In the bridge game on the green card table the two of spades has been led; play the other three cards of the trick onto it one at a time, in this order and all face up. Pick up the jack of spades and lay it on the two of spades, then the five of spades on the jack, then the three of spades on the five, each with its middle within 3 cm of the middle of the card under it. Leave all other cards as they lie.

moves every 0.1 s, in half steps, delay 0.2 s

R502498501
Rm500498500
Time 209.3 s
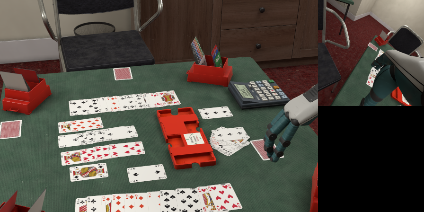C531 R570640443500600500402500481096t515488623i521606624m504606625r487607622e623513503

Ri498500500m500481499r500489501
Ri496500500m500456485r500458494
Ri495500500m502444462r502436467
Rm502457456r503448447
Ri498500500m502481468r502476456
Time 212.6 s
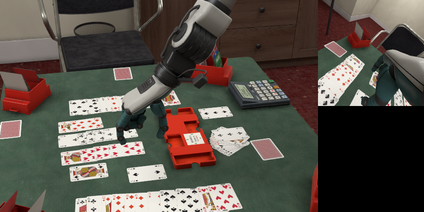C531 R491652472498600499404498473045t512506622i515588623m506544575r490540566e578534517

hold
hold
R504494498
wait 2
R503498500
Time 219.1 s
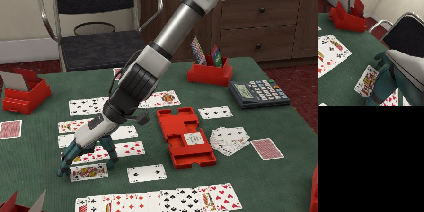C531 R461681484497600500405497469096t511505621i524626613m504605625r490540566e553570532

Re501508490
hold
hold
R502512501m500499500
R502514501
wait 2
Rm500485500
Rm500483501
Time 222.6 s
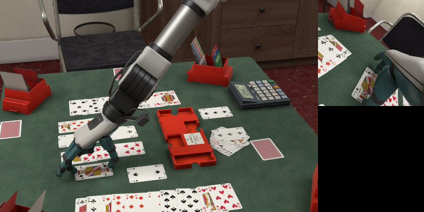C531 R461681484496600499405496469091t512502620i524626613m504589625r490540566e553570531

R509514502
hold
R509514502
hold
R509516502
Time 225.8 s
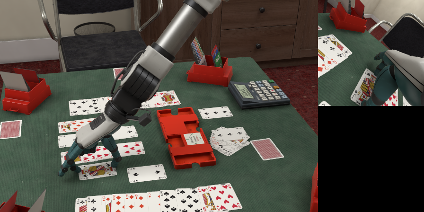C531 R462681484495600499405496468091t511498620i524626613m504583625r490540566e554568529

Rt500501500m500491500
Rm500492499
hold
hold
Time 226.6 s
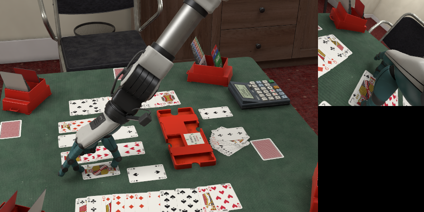C531 R462681484496600499405496468088t511498620i524626613m504576625r490540566e554568529

Rt499500500m500514500
Rt499500500m500519502
Rt499500500m501519502
R506512502t500499500m501519500
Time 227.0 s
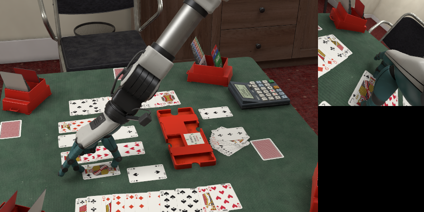C531 R462681484496600500405496468089t511499620i524626613m504579625r490540566e554568529

Rm501519500
Rm500519499
Rm499519497
Rm497518496
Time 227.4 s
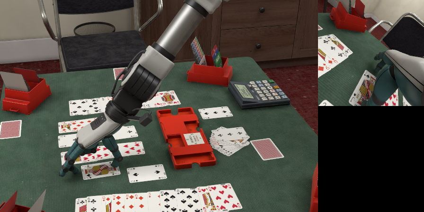C531 R463682484496600500405496469096t510499619i524626613m505602625r490540566e554568529

Rm498507499
Rm499494502
Rm501488503
Rm501490502
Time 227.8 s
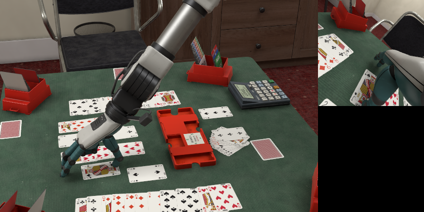C531 R463682484497600500405498469096t510500619i524626613m503617622r490540566e553569531

Rm501493501
R503504503m501490502
R506498502m501488503
R506484502m501487503
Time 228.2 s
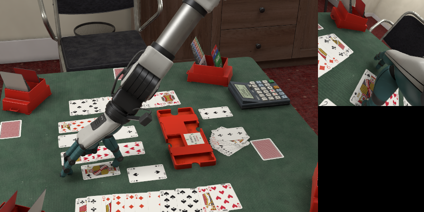C531 R463682484497600500405497469096t510500619i524626613m504607624r490540566e554568531

R506470500m500489503
R504456501m499500500
R504452501m499508499
R504466498m500510498
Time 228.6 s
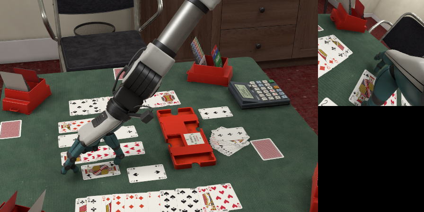C531 R464677485497600500405497469096t511498620i524626613m504594628r490540566e555564531

Rm500507498
Rm500504499
hold
Rm500501500
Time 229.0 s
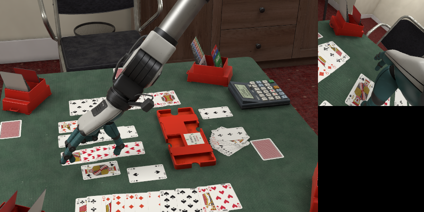C531 R464673485497600500405497469096t511498620i524626613m504604626r490540566e555561533

hold
hold
R502498501
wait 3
Rt503497504i492478511m501453484
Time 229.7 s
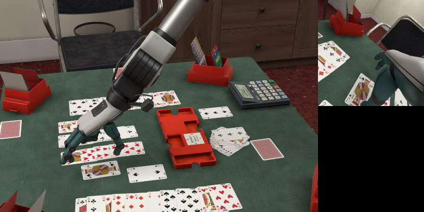C531 R464673485497600500405497469096t511498620i524626613m504605626r490540566e555562533

Rt504490503i492479511m502438449
hold
Ri498494502
Rm501499491
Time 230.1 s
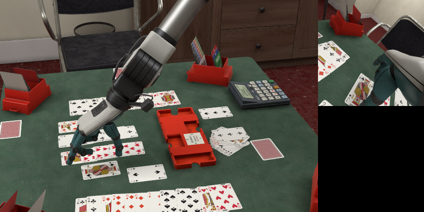C531 R464673485497600500405497469071t514489623i516606624m506544578r490540566e555562533

hold
hold
hold
hold
hold
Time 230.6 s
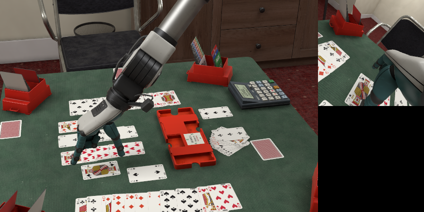C531 R464673485497600500405497469070t515488623i516601625m506544575r490540566e555562533

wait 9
R506484500t500508501i499497500
R507472501t500516500i499489500
R507476501t500516498
Rt500508500i500494499
Rt500503498
R501496498t500503501i500498500
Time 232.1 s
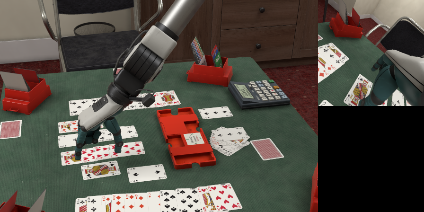C531 R465670485497600500405497469048t515504623i515590625m506544575r490540566e556559534

Rt501512500i501490500m500500498r500500498
Rt500502500i500498499m500499500r500500499
Rt500508500i500492500m500500498r500500498
Rt500493499i500505497m500500501r500500501
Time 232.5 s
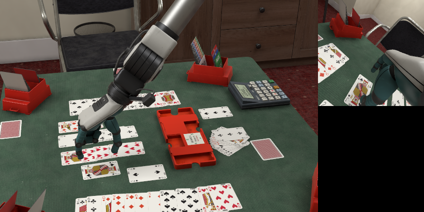C531 R464670485497600500405497469038t516511623i515585625m506543574r490540565e556559534

Rt500500501i500498500m500501500
Rt500507501i501492500m500500498r500500498
Rt500497499i500503498m500500501r500500501
Rt499495498i500506498r500500501
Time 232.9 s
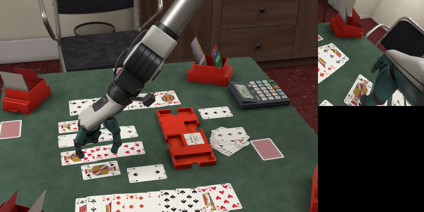C531 R464670485497600500405497469034t515513624i515580625m506544573r490540564e556559534

Rm500500502
Rt498497499
Rt498499500
Rt500499500
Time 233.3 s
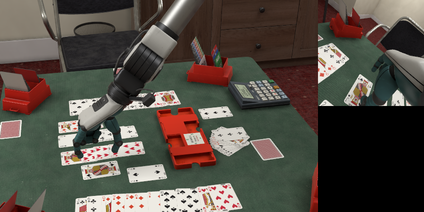C531 R464670485497600500405497469045t514506622i515588623m506544574r490540566e556559534

Ri506501502m499495502
Rt501500500i506503502m499499506
Ri506519497m499504511
Ri503519496m500505511
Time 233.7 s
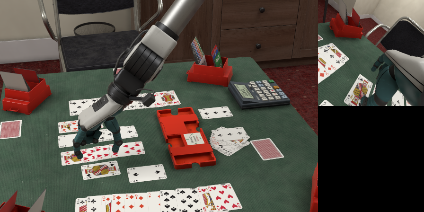C531 R464670485497600500405497469045t514505622i520590624m506541577r490540566e556559534

Ri502519495m500506511
Ri501512496m500507510
Ri501509497m499508510
Ri500507498m500509510
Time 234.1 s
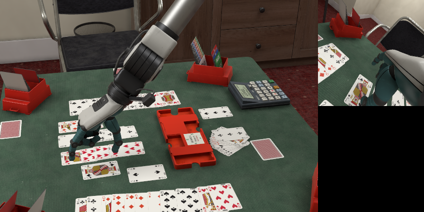C531 R464670485497600500405497469059t514506622i523612619m505548591r490540566e556559534

Ri500505498m501510509
Ri500505498m500511509
Ri501506497m500512508
Rm499513507
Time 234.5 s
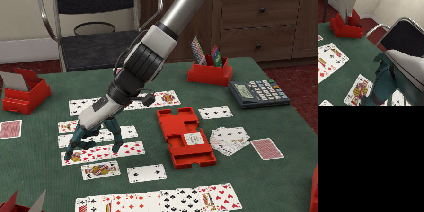C531 R464670485497600500405497469071t514505622i523621616m505562605r490540566e556559534

Ri500504498m499514506
R503494500m499515505
R507480501m500512505
R510466501m500508504
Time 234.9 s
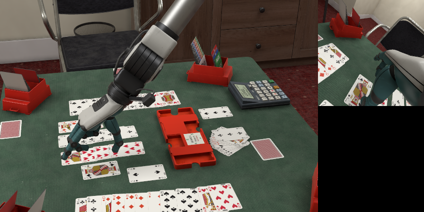C531 R465670485497600500405497469081t514506622i523626613m504577612r490540566e556559534

R513460501m500505504
R511466499m500505504
R507478501m500505503
Rm500505503
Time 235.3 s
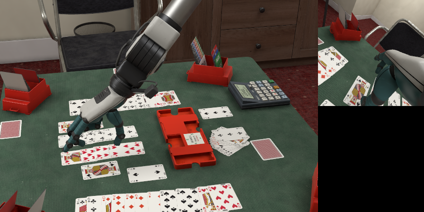C531 R466663485497600499405497469086t514506622i523626613m504588618r490540566e558553535

Rm500505503
Rm500505503
Rm500502503
Rm500506502
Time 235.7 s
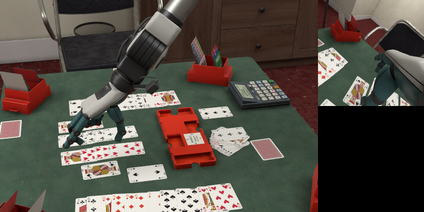C531 R466662485497600500405497469089t514505622i523626613m504593622r490540566e559553536

Rm500506502
Rm500507502
Rm500506501
Rm500505501
hold
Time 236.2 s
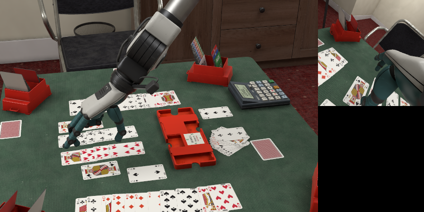C531 R466662485497600500405497469093t514505622i523626613m504601625r490540566e559553536

hold
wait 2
R504510501500498500500
R509524502
R510542504500496500500
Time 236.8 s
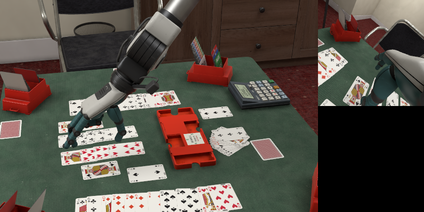C531 R466662485497600500405497469095t514505622i523626613m504605625r490540566e558553536

R510550501499494502500
R507550501
R504540501500496500500
R502528501
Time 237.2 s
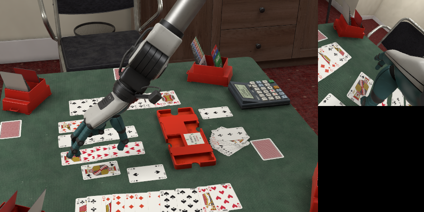C531 R468672486497600499406496465095t514505622i523626613m504605625r490540566e558557528

R500524503
R503516497
R503512500
R503512500
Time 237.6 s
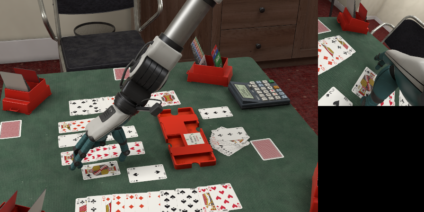C531 R468679486497600499407497464095t514505622i523626613m504605625r490540566e558561525

R503514500
R501512498
R500514500
hold
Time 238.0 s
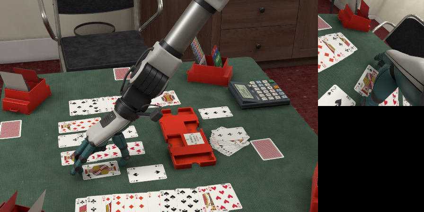C531 R468681486497600499407497464096t513505621i523626613m504605625r490540566e558563522

R502514501
Rm500499500
hold
Rm500492500
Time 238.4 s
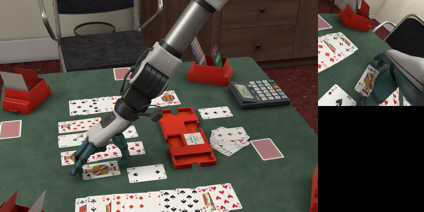C531 R469681486497600499407497464095t513506621i523626613m504606625r490540566e558563524

Rm500484501
Rm500486501
Rt501499501m500493501
R500514500m500492500
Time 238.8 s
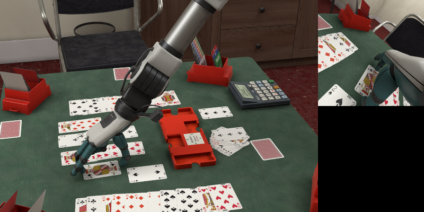C531 R468681486497600499407497464092t514505621i523626613m504598625r490540566e558563523

hold
hold
hold
hold
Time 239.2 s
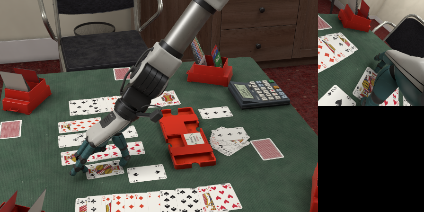C531 R468681486497600499407497464090t514505621i523626613m504593625r490540566e558563523

hold
R502514501
hold
R504514501
Re513514455
Re511516457
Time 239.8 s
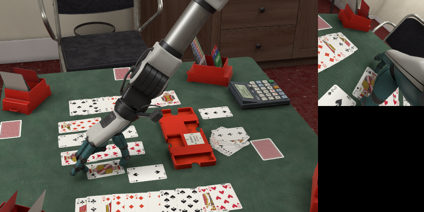C531 R469681486497600499407497464089t513506621i523626613m504593625r490540566e558563523

Re508516467
R502516501e504516474
Re504516477
R502516501e504516477
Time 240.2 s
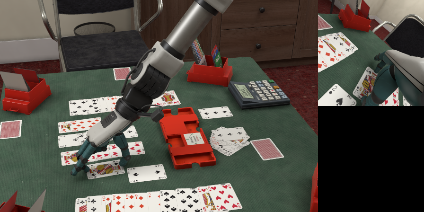C531 R469681486497600499407497464087t514507621i523626613m504592625r490540566e559563519

R504516501e504516477
Re504514477
hold
hold
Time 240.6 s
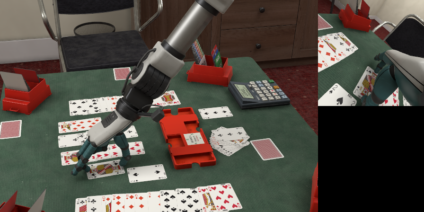C531 R469681486497600499407497464086t514508621i523626613m504592625r490540566e560562519

Rm500486501
hold
Rm500487500
R504516501
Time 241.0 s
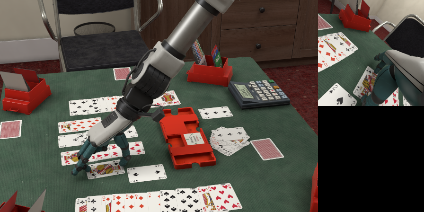C531 R469681486496600499407496464084t514507621i523626613m504585625r490540566e560563518

hold
hold
hold
hold
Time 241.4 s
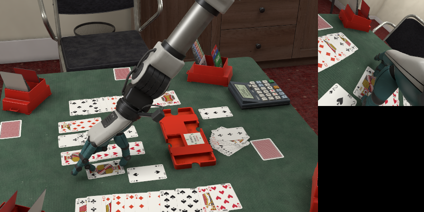C531 R469681486497600499407497464080t513508621i523626613m504579625r490540566e560563518

hold
R503508500
R504500501
R504492501
R506486500m500496500
R503486500m500495500
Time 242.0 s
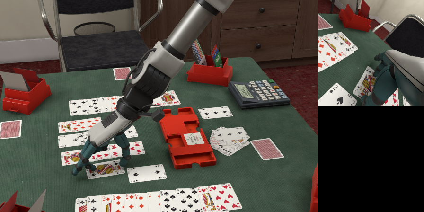C531 R470681486497600499407497464081t514506622i523626613m504578625r490540566e560562519

R503490500
hold
hold
Rm500505500
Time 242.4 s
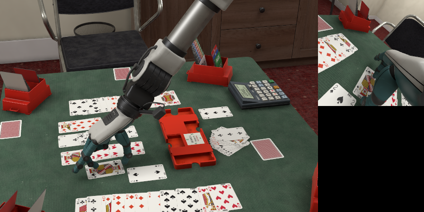C531 R470680486497600499407497464079t514505622i523626613m504573625r490540566e560561519

Rm500517502
Rm500519502
Rm500519501
Rm500518499
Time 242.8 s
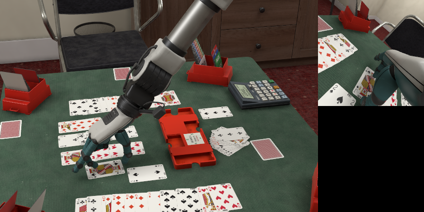C531 R470680486497600499407497464084t514505622i523626613m504583626r490540566e560561519

hold
hold
hold
hold
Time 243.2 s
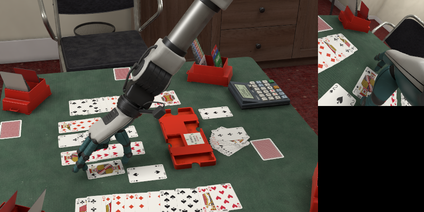C531 R470680486497600499407497464095t514505622i523626613m504604626r490540566e560560519

R506502500
R507508501
R506512500
R503514503
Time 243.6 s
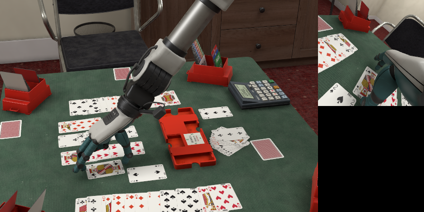C531 R470681486497600499407497464096t514505622i523626613m504605626r490540566e561561516

R503516500
R503520500
R502522501
Rm500501499
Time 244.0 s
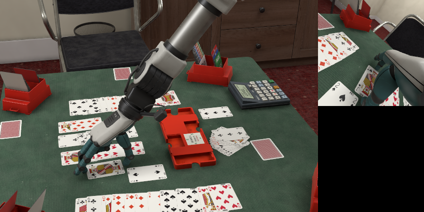C531 R471681486497600499407497464095t513505621i523626613m504605626r490540566e561562517

hold
hold
Rm500485500
Rm500481501
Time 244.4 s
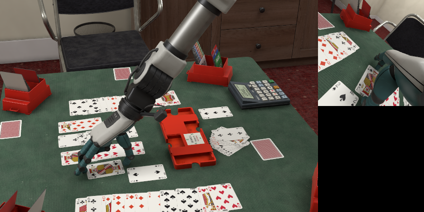C531 R471681486498600499407497464095t513506621i523626613m504606625r490540566e560562518

Rm499481500
Rm499481499
Rm499481498
Rm500482497
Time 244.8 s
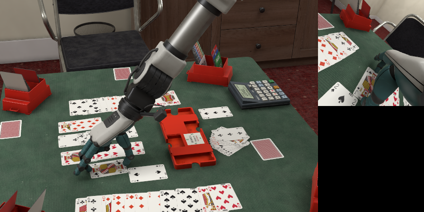C531 R470681486497600499407497464089t513504621i523626613m503589625r490540566e561562517

Rm501484498
Rm501488498
Rm501490498
Rm501490497
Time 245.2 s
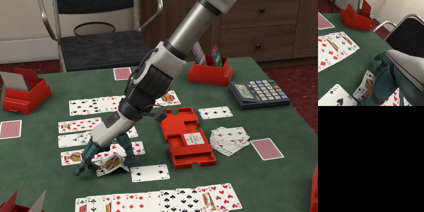C531 R471682486498600500407498464083t513503621i523626613m503577623r490540566e560562518

hold
R499520502
hold
Rm500494498
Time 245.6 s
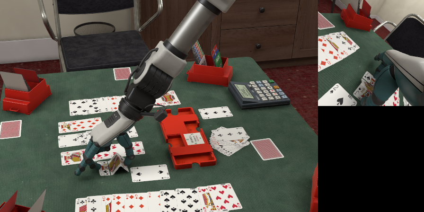C531 R471681486498600500407498464080t514505621i523626613m504572622r490540566e560562518

hold
R499518502498502506500
R499512502496502507500
R501508498498500509500
